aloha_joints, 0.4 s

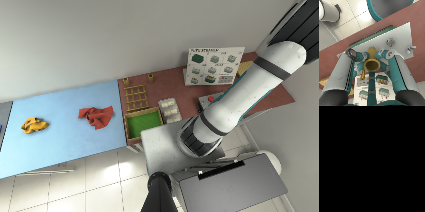R joints 62 26 123 0 31 -73, 261 -383 199, 0 0 -100, 98 19 0, 35, tips 0 -24 146, 24 -8 146, 15 21 146, -15 21 147, -24 -8 146. Torso joints 812. Base. Camera 0 168 936, 42 -11 -90, -27 -96 0
[1.088, 0.460, 2.143, 0.000, 0.539, -1.276, 0.22, 0.000, -0.024, 0.146, 0.024, -0.008, 0.146, 0.015, 0.021, 0.146, -0.015, 0.021, 0.147, -0.024, -0.008, 0.146, 0.812, 0.000, 0.000, 0.000]

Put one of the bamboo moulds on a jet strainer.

[1.086, 0.476, 2.140, -0.001, 0.527, -1.272, 0.13, 0.000, -0.012, 0.141, 0.006, -0.001, 0.137, 0.005, 0.006, 0.138, -0.005, 0.005, 0.138, -0.007, -0.001, 0.137, 0.812, 0.000, 0.000, 0.000]
